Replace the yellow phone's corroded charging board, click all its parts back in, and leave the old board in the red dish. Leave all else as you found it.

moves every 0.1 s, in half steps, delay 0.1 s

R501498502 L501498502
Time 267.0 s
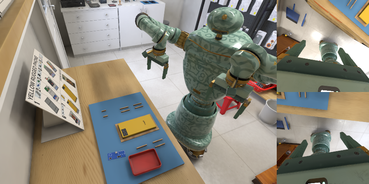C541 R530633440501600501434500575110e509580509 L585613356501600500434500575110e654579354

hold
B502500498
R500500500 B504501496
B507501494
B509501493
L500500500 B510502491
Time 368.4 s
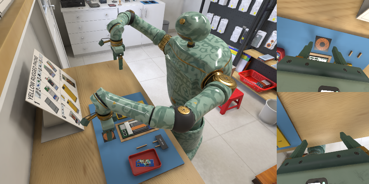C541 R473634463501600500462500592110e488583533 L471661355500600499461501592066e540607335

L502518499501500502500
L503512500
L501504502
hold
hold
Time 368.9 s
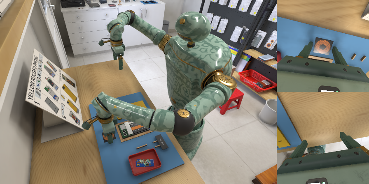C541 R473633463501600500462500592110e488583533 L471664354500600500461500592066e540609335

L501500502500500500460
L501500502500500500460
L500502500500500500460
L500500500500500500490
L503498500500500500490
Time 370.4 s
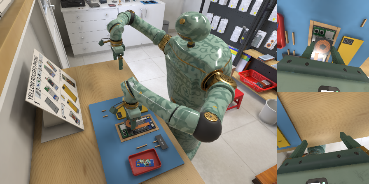C541 R473634463501600500462500592110e488583533 L499654366499600499461500592055e556599323

L527514513
L510512505
L501508502502500499500
hold
hold
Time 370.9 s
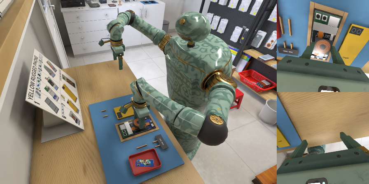C541 R473634463501600500462500592110e488583533 L506657370500600500461500592055e559600321

hold
hold
L502506499
L500512497500502500500
L499512498
L500510500
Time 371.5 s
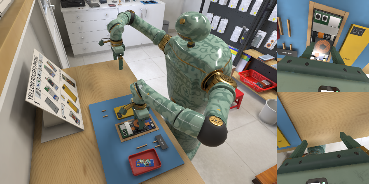C541 R473634463501600500462500592110e488583533 L506659369500600500462500593055e559601321

L501512502
L501512502
L501516502
L503522500
hold
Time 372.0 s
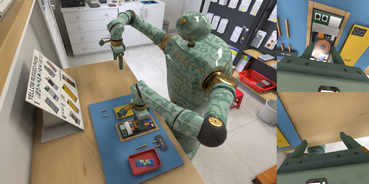C541 R473633463501600500462500592110e488583533 L506660369499600500462500593055e559602321

hold
L501520502
hold
L501518502
L501512502
L501504502500500497511
L501502502
hold
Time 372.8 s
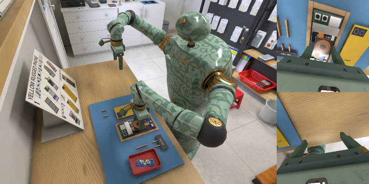C541 R473634463501600500462500592110e488584533 L506661369500600500462500593066e558602321

hold
L503496500
L504484499
L508470493
L530462474
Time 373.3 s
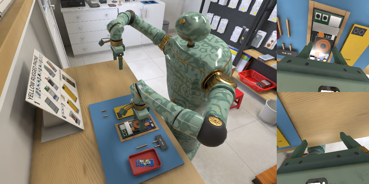C541 R473633463501600500462500592110e488583533 L507658369500600500462500593066e559600320

L554464455500500500518
L569476442
L573490438
L575502437
L570510441
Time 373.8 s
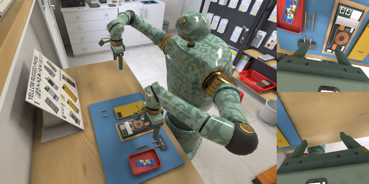C541 R473634463501600500462500592110e488583533 L523653354500600500462500593084e582600312

L557516453
L539518468
L521516484
L508512493
L502508499
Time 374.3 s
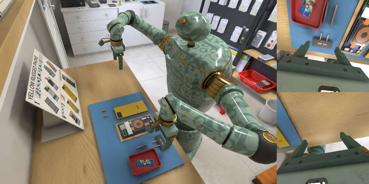C541 R473633463501600500462500592110e488583533 L532657347500600500462500593084e593604310

hold
hold
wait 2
L501510502500498500500
L503520500500496500500
L503522500
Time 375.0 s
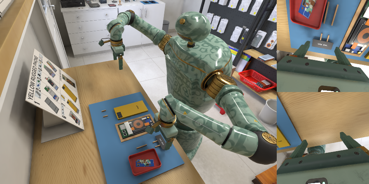C541 R473633463501600500462500592110e488583533 L532659347501600500461501592084e593605309

L500518500
L500512500
hold
hold
L501500502500500503460
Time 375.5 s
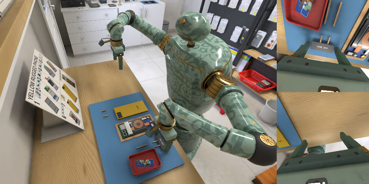C541 R473634463501600500462500592110e488583533 L532662347501600500460501592084e593607309

L501500502500500503460
L503500500500500500460
L502498499500500500490
L500496500500500500490
L498480507500500500490
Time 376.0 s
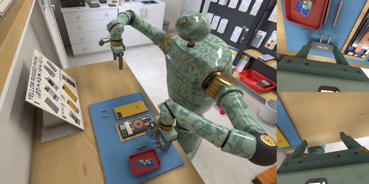C541 R473634463501600500462500592110e488583533 L532662347500600500460500592073e594607309

L493462517
L480456547
L464464580
L454480596
L455496598502502499500
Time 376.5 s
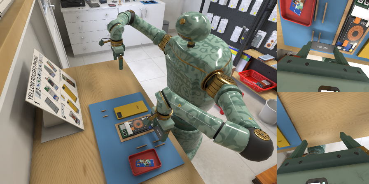C541 R473633463501600501462500592110e488583533 L527654359500600499461501592073e578599313

L465510581
L474518558
L487518530
L497514508
hold
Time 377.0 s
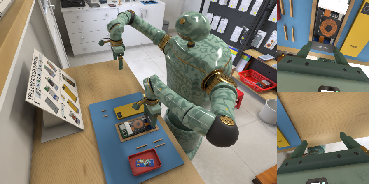C541 R473634463501600500462500592110e488583533 L519657374501600500461501592073e564598318

hold
hold
hold
hold
L501506502
L501512502498502501500e497518497
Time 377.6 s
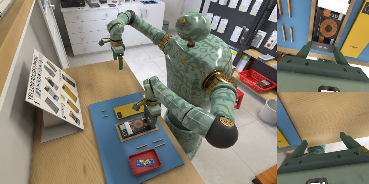C541 R473634463501600500462500592110e488583533 L520658374500600500461500592073e564599318

L501514502e497520497
L503512500e500512497
L500510500e500504500
L500512500
L501512502
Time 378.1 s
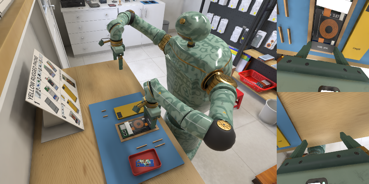C541 R473633463501600500462500592110e488583533 L520661374500600499462501593073e564602318

L501518502
hold
L501516502503500500500
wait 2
L500508503
L500500503502500499511
hold
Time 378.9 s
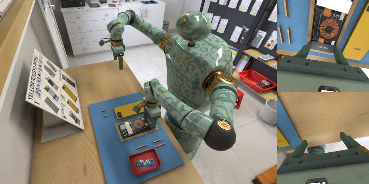C541 R473634463501600500462500592110e488583533 L520661374500600499462501593077e563602318

L501494502
L501482502501500502500
L494470505
L476460521
L455456540500500500510
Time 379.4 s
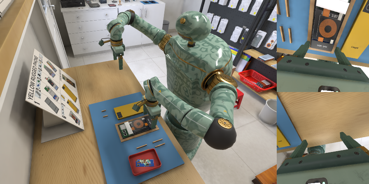C541 R473633463501600500462500592110e488583533 L518657375500600500462500593084e562598320

L441464554
L435478560
L432490559
L435498557
L452506545
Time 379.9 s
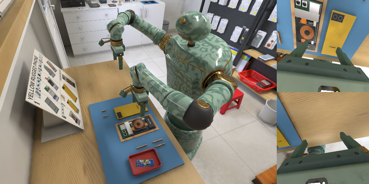C541 R473634463501600501462500592110e488583533 L502650389501600499462501593094e544593334

L467512532
L483514515
L495512504
L500506500
hold
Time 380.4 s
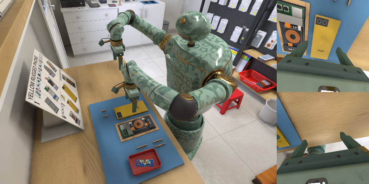C541 R473634463501600500462500592110e488583533 L496653395500600500462500593094e539595339

hold
hold
hold
L503514500500498500500
L501526502e496526495
L500532500e495528497
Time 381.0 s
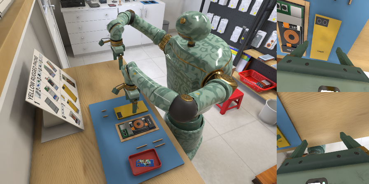C541 R473634463501600500462500592110e488583533 L496656395500600500461500592094e539597338

L500530500
L503524500
L503518500
L500510500
L500504500
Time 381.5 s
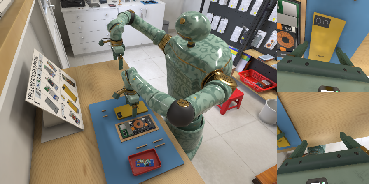C541 R473633463501600500462500592110e488583533 L496662395500600500461500592094e538601338

hold
L503500500501500502460
L500500500501500502460
L500500500500500500460
L501500502500500500490
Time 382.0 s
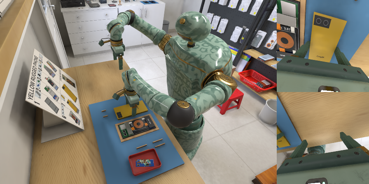C541 R473634463501600500462500592110e488583533 L496663395500600500461500592081e539602338

L503496500500500500490
L503480495500500500490
L505464485
L516458457
L526462424
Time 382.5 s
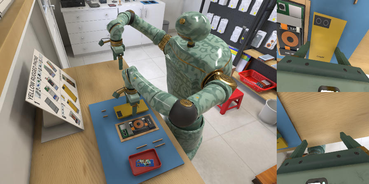C541 R473634463501600500462500592110e488583533 L497657391499600500461500592081e542598334

L530478404
L532494403
L526508421
L519516443
L510518469
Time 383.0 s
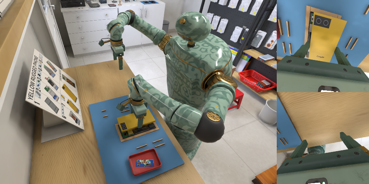C541 R473634463501600500462500592110e488583533 L504656369500600501461499592081e558599321

L502512490e502518496
L500506500e497512500
hold
hold
hold
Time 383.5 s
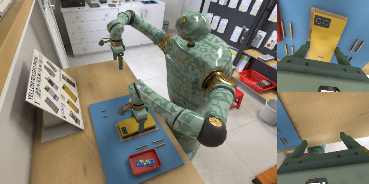C541 R473633463501600500462500592110e488583533 L504658368500600500461500592081e559602321

hold
L504500499504500502500
L506502498507502502500
L504504499505500503500
L501506502504500502500
L498504504
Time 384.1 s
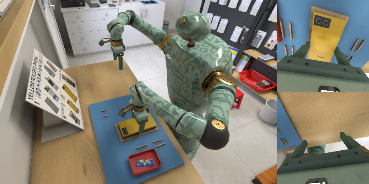C541 R473634463501600500462500592110e488583533 L505658367498600504461496592081e561604319

L495502504
L497502503496500498500
L501504502493500498500
L501504502493500498500
L502506499496500498500
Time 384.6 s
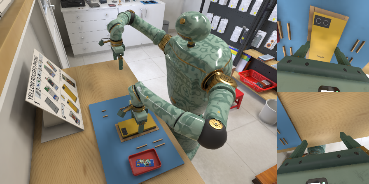C541 R473634463501600500462500592110e488583533 L504660368499600502462498592081e559603320

L502510499
L500514500
L500518500
L500524500
hold
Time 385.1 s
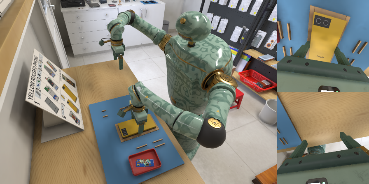C541 R473633463501600500462500592110e488583533 L504661368500600500462500592081e558604320

L500524500
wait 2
L500512500
L500504500499500498513
L500502500
L501500502500500500500
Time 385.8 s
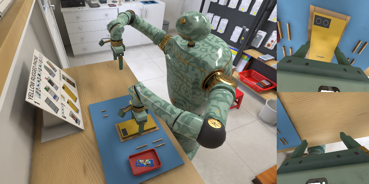C541 R473634463501600500462500592110e488583533 L504661368500600500462500592094e558604321

hold
L503494500
L500478500
L503456503
L517430507
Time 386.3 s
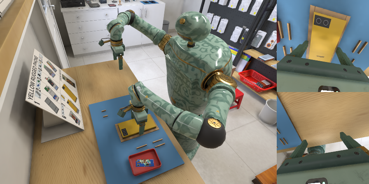C541 R473634463501600500462500592110e488583533 L504658368500600500462500592094e559601321

L532410512
L543408518
L547416520
L534436515
L519460507
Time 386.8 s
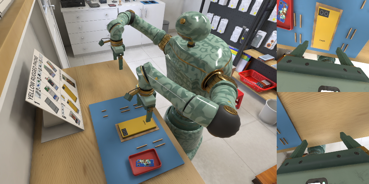C541 R473633463501600500462500592110e488583533 L513636371499600499462500592094e565586322

L508480503
hold
hold
hold
hold
